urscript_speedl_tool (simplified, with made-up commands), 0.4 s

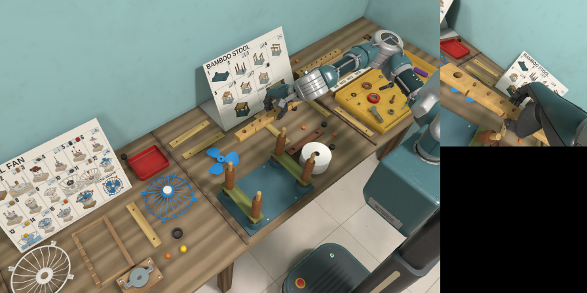R 191 904 836, 0 100 1, -61 -1 79, 28, tips 15 25 124, 24 68 126, 7 68 125, -10 41 59, -21 38 54. Base. Camera 1181, 0 80 61, 100 0 0

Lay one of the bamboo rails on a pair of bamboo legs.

speedl(in_tool([0.176, -0.083, 0.022, 0.00, 0.00, 0.00]), a=5)
rq_move(220)
set_thumb([0.000, 0.000, 0.000])
set_index([0.000, 0.000, 0.000])
set_middle([0.000, 0.000, 0.000])
set_ring([0.000, 0.000, 0.000])
set_little([0.000, 0.000, 0.000])
set_base([0.000, 0.000, 0.000])
